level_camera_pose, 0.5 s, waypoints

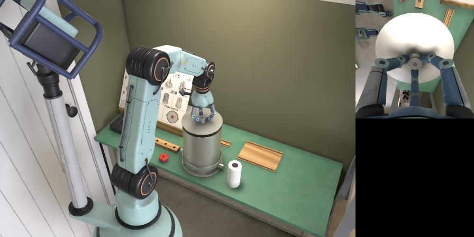R 61 918 1059, 0 100 0, 80 0 61, 28, tips 0 -22 146, 19 12 147, -19 11 146. Base. Camera 1203, -3 65 76, 100 5 0
R515729515500600500580500561028t500500500i500500500m500500500 B500500500

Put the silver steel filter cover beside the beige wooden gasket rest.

R522713515500600500580500561013t500526485i469479477m528483480
